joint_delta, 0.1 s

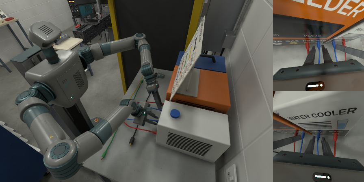R joints 97 28 -102 109 -116 54 -82, 680 0 74, 47 37 -81, -1 -91 -42, 28. L joints 95 44 -100 112 69 -52 83, 682 121 74, 46 -37 -80, 0 -91 42, 28. Torso joints 638. Base. Camera 780 -477 820, -29 65 -71, 93 35 -6

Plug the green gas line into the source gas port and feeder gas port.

R540521510565529569562500 L540529510564517428563500 B500500500
